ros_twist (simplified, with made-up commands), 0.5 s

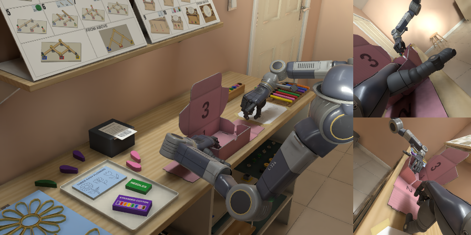R 494 -224 27, 13 25 -96, 10 96 27, 31, tips 16 15 107, 16 78 107, 6 44 75, -10 40 66, -22 39 59. L 499 71 -16, 5 -44 -90, 6 90 -43, 73, tips 123 -24 44, 22 -110 122, 4 -114 125, -13 -111 120, -29 -105 101. Base. Camera -114 1087 727, 54 -72 -44, -80 -60 2

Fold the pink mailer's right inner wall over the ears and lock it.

right_twist: {linear: {x: 0.000, y: 0.006, z: -0.049}, angular: {x: 0.00, y: 0.00, z: 0.00}}
right_gripper: {position: 0.031}
right_thumb: {thumb_x: 0.000, thumb_y: 0.000, thumb_z: 0.000}
right_index: {index_x: 0.000, index_y: 0.000, index_z: 0.000}
right_middle: {middle_x: 0.000, middle_y: 0.000, middle_z: 0.000}
right_ring: {ring_x: 0.000, ring_y: 0.000, ring_z: 0.000}
right_little: {little_x: 0.000, little_y: 0.000, little_z: 0.000}
left_twist: {linear: {x: 0.000, y: 0.000, z: 0.000}, angular: {x: 0.00, y: 0.00, z: 0.00}}
left_gripper: {position: 0.069}
left_thumb: {thumb_x: 0.000, thumb_y: 0.000, thumb_z: 0.000}
left_index: {index_x: 0.000, index_y: 0.000, index_z: 0.000}
left_middle: {middle_x: 0.000, middle_y: 0.000, middle_z: 0.000}
left_ring: {ring_x: 0.000, ring_y: 0.000, ring_z: 0.000}
left_little: {little_x: 0.000, little_y: 0.000, little_z: 0.000}
cmd_vel: {linear: {x: 0.000, y: 0.000}, angular: {z: 0.000}}
